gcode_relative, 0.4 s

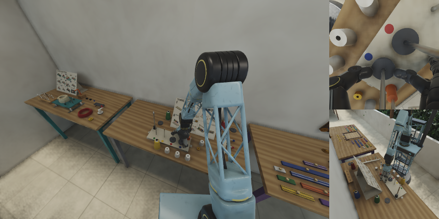R 582 79 18, 0 0 -100, 97 26 0, 44, tips 0 -37 159, 30 109 168, 0 31 161, -30 110 169. Base. Camera 25 206 827, 77 3 -64, 3 -100 0

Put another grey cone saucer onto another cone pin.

G91 G1 X0.0 Y0.0 Z0.0 A0.0 B0.0 C0.0 S45.9
M100 (thumb) 0.0 -3.4 2.1
M100 (middle) 0.0 4.1 1.2
